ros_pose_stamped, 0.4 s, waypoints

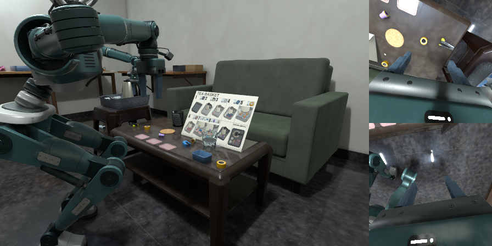R 359 -239 723, 1 0 -100, 63 -78 0, 70. L 316 430 647, 2 3 -100, -67 74 0, 92. Base. Camera 322 -985 817, 20 94 -26, 98 -21 -1
right_pose: {position: {x: 0.3589, y: -0.2387, z: 0.7225}, orientation: {x: 0.942, y: 0.335, z: 0.003, w: 0.001}}
right_gripper: {position: 0.0699}
left_pose: {position: {x: 0.3160, y: 0.4302, z: 0.6473}, orientation: {x: -0.358, y: 0.933, z: 0.009, w: 0.016}}
left_gripper: {position: 0.0925}
base: {forward: 0.0000, left: 0.0000, turn_left: 0.000}

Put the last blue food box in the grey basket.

right_pose: {position: {x: 0.3589, y: -0.2387, z: 0.7223}, orientation: {x: 0.942, y: 0.335, z: 0.003, w: 0.001}}
left_pose: {position: {x: 0.3995, y: 0.2882, z: 0.6294}, orientation: {x: -0.376, y: 0.927, z: 0.002, w: 0.011}}
base: {forward: -0.0002, left: 0.0002, turn_left: 0.000}
